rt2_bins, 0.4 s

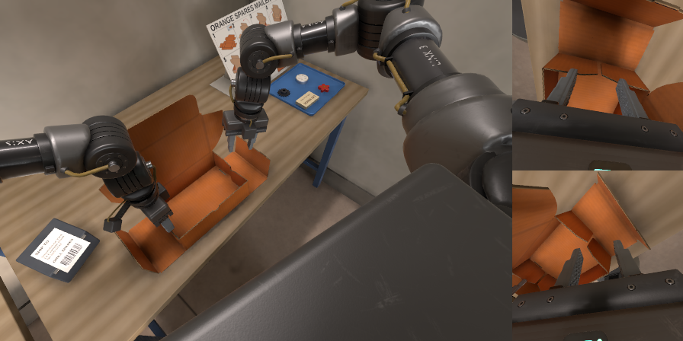R 534 -251 136, 9 16 -98, -24 -96 -17, 49. L 468 29 86, 1 0 -100, 97 26 1, 62. Base. Camera 107 -39 686, 49 -30 -82, -53 -85 0

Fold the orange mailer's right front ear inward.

0 139 101 117 116 92 212 122 128 128 128 128 128 128 108 128 128 128
